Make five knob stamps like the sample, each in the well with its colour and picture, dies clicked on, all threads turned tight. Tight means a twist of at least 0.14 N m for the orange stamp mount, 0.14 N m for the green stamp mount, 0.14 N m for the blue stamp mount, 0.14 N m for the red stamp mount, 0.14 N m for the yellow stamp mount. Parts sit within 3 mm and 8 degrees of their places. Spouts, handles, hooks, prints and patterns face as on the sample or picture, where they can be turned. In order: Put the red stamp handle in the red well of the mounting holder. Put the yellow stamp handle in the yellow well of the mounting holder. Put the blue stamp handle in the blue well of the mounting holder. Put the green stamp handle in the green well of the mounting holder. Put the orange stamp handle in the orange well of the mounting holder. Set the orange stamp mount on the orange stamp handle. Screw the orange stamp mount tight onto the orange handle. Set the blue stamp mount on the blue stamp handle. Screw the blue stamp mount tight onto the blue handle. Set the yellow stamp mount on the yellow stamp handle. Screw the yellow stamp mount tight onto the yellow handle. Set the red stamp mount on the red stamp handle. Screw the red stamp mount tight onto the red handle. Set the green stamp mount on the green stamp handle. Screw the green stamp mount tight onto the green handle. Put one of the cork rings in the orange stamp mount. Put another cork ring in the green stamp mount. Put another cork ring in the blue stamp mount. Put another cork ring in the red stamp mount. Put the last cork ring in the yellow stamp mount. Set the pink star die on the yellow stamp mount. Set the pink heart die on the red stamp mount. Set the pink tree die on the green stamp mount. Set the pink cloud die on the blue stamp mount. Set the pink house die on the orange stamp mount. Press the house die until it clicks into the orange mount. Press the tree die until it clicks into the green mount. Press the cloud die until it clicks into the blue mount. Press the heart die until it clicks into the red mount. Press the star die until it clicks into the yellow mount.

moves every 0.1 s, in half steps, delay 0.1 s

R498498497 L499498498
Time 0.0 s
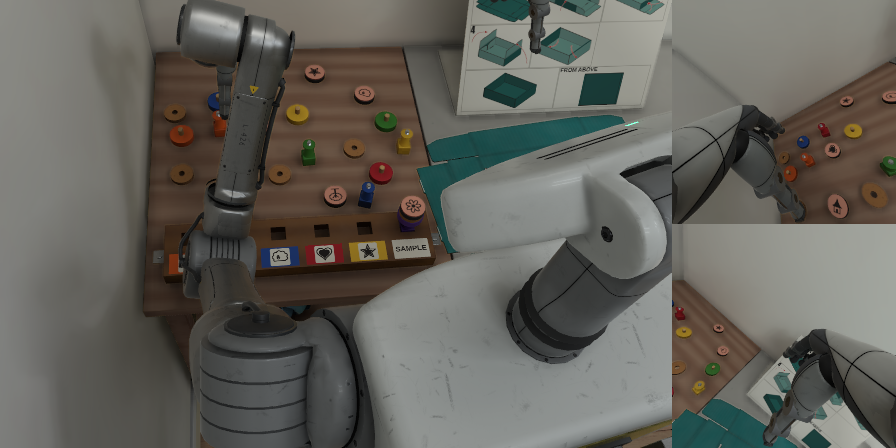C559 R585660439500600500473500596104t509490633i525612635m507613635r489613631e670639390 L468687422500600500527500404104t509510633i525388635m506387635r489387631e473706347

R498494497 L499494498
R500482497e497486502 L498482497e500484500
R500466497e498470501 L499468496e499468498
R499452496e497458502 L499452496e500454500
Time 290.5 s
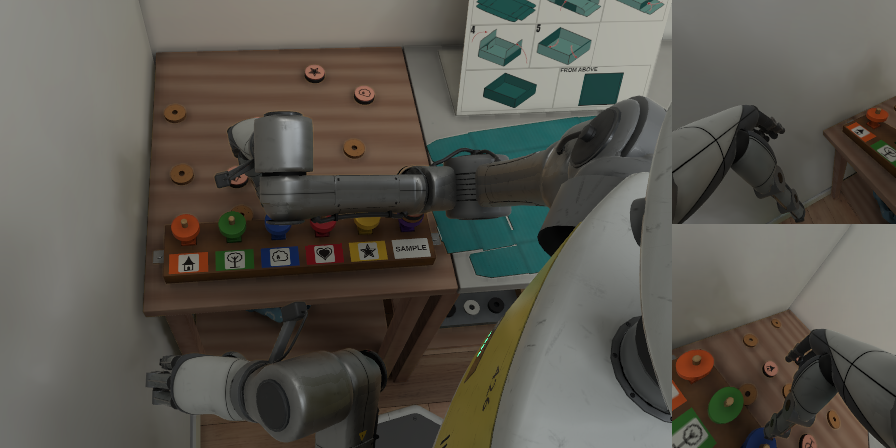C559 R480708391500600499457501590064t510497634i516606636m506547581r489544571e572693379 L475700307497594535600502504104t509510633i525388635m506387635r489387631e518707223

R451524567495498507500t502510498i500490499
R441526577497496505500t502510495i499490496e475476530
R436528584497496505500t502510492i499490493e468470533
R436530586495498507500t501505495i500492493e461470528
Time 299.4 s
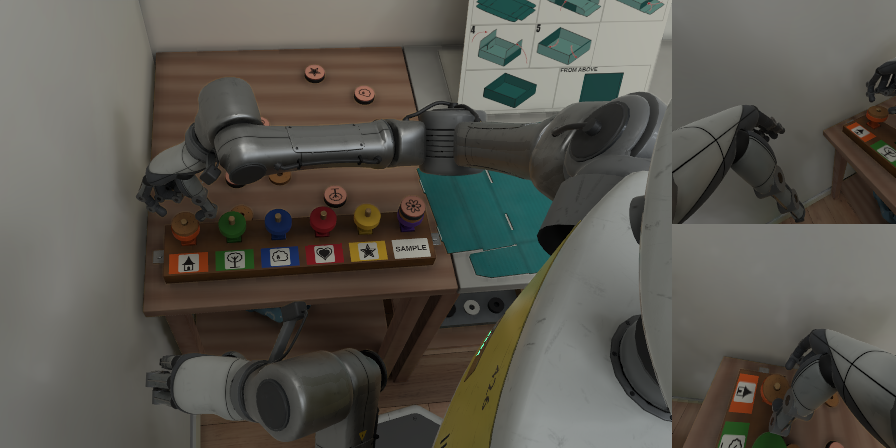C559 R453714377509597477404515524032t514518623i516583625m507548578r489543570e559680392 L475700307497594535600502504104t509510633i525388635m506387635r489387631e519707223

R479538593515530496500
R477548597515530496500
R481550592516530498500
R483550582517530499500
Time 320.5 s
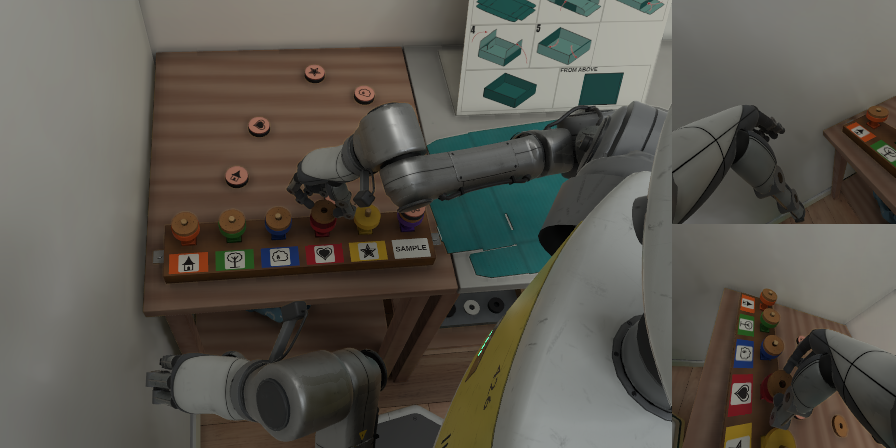C559 R512715380511599491410514541021t515524623i517574623m507549569r489546561e615678391 L475700307497594535600502504104t509510633i525388635m506387635r489387631e518707223

R500518497
R502512496
hold
hold
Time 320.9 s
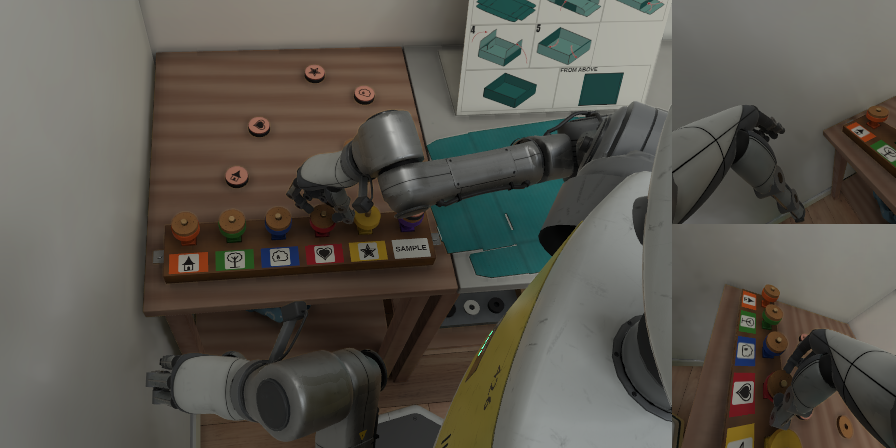C559 R512718379511599491410514541021t515524623i517574623m507549569r489546561e615679390 L475700307497594535600502504104t509510633i525388635m506387635r489387631e518707223

hold
R502498499t501505499i501496499
Rt500501500i500499500
R499496498t500499500i500501500
Rt500499500
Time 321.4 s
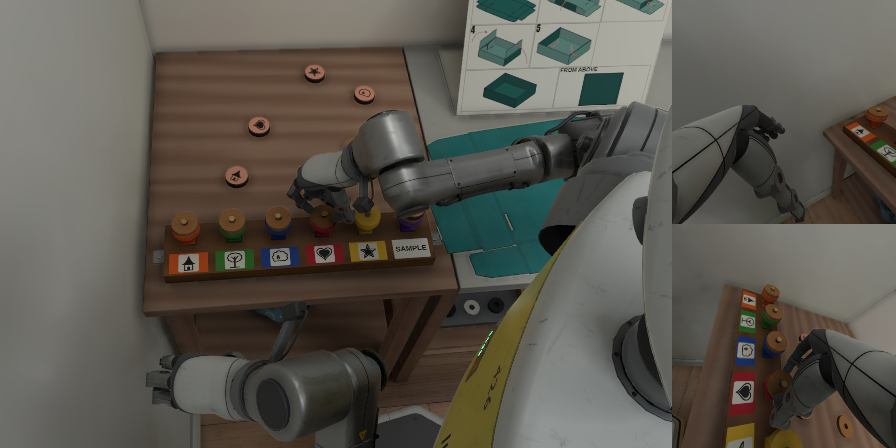C559 R512718380511599491410514541022t515524623i517574624m507549569r489546561e615679390 L475700307497594535600502504104t509510633i525388635m506387635r489387631e518707223

R500494497t500499500i500501500
Rt500498500i500502500
R502488499t499495500i499506500m500500501r500500501
R502482503t499494501i499508501m500499505r500498505
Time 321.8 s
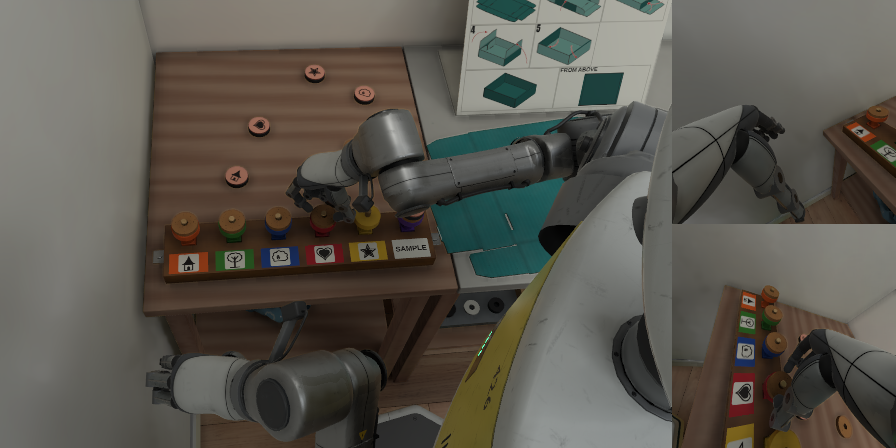C559 R512717380511599491410513541026t515521623i517577624m507549569r489546561e615679390 L475700307497594535600502504104t509510633i525388635m506387635r489387631e518707223

R507484522501498502500t499496500m500498508r500499506
R517496548t500499500m500499508r500499506
R525510574501496502500m500500506r500499505
R532520592504496502500r500499504
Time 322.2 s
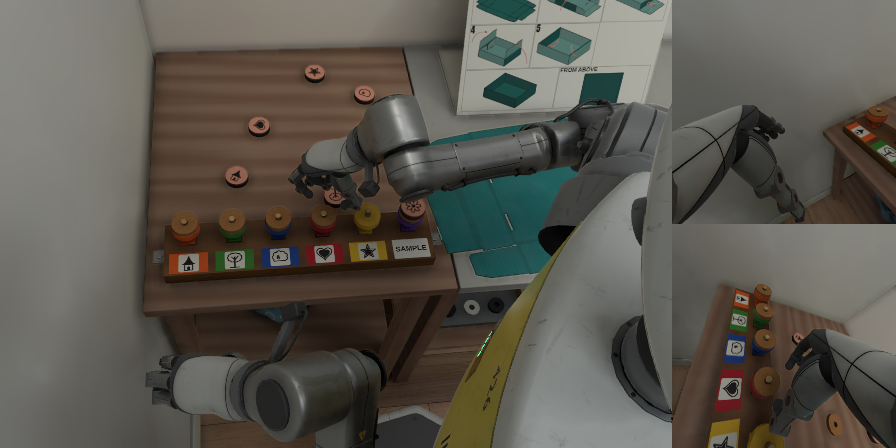C559 R515716389510599491409513539031t514518623i516583625m507547578r489544569e620673394 L475700307497594535600502504104t509510633i525388635m506387635r489387631e518707223

R534528601504496502500m500500502
R534530601504498502500
R533530599504498502500
R533532599504498502500
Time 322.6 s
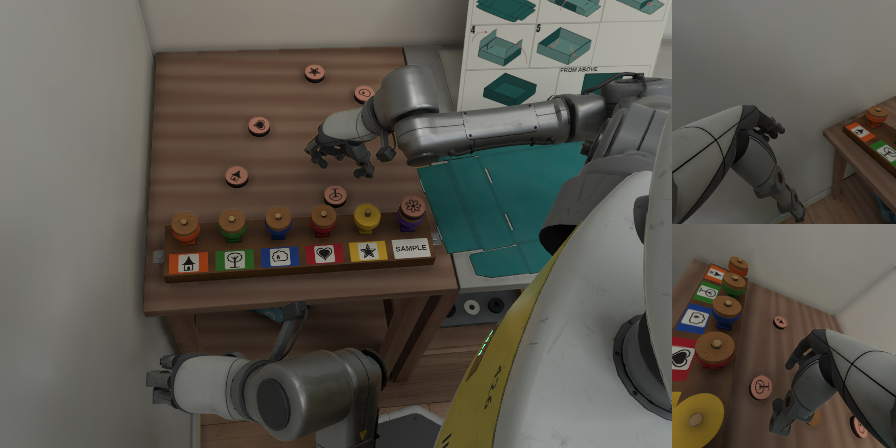C559 R521722408509599493408511538031t514518623i516584625m507547580r489544571e627665396 L475700307497594535600502504104t509510633i525388635m506387635r489387631e518707223

R530532593505496503500
R528532580
R522528559504496502500
R514522540504496502500
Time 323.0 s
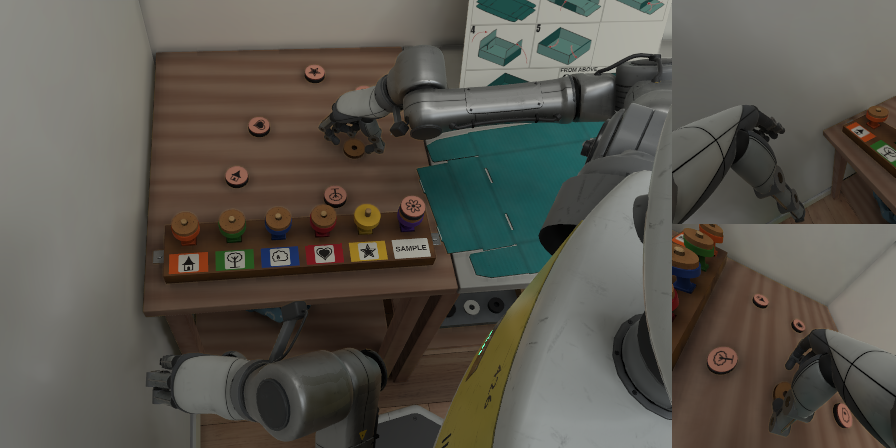C559 R526729426508600496407509536031t514518623i516584625m507547580r489544571e630658399 L475700307497594535600502504104t509510633i525388635m506387635r489387631e518707223

R508512519
hold
hold
hold
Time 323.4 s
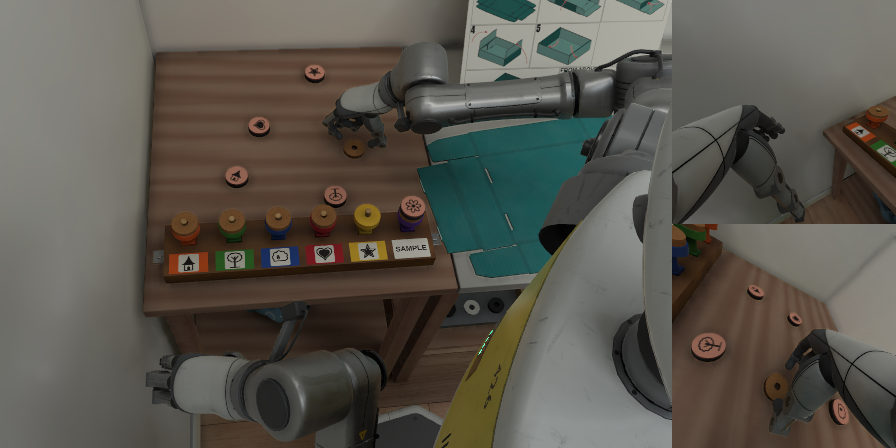C559 R528732430507600497406508534031t514518623i516584625m507547580r489544571e630657400 L475700307497594535600502504104t509510633i525388635m506387635r489387631e518707223

R500512497
R502526496503502500500
R502530496
R500524497
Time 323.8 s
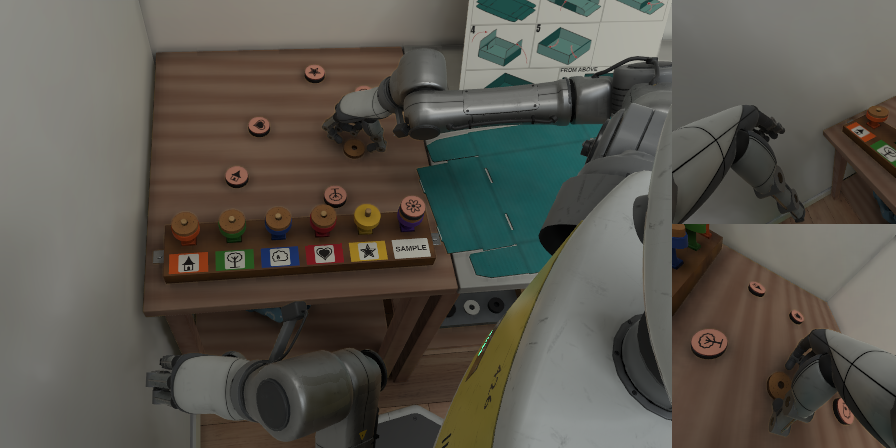C559 R528736430507600498407508535031t514518623i516584625m507547580r489544571e629661398 L475700307497594535600502504104t509510633i525388635m506387635r489387631e518707223

R499512498
hold
R503506498
Ri500503502
Rt500501499i500499501
